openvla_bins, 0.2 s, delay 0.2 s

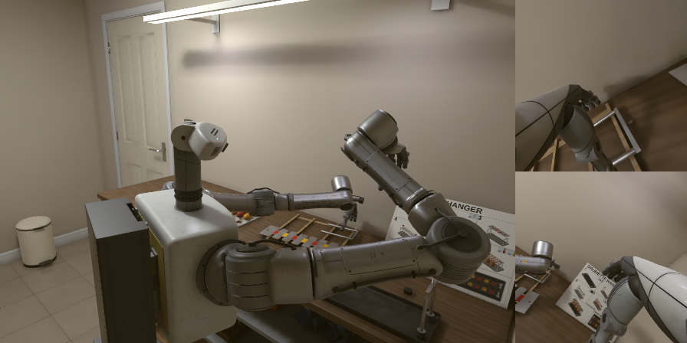R 399 13 1030, 17 87 47, 63 -46 62, 104, tips 8 -18 129, 25 120 131, 6 121 131, -11 121 127. L 409 237 1504, -2 96 27, -53 22 -82, 104, tips 8 15 131, 25 -117 132, 7 -118 133, -11 -118 129. Base. Camera 691, 2 -96 -27

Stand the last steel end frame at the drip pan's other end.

128 128 128 128 128 128 255 128 128 128 128 128 128 128 128 128 128 128 128 127 141 132 128 128 128 255 129 125 130 128 131 129 128 130 129 128 131 129 128 128 128
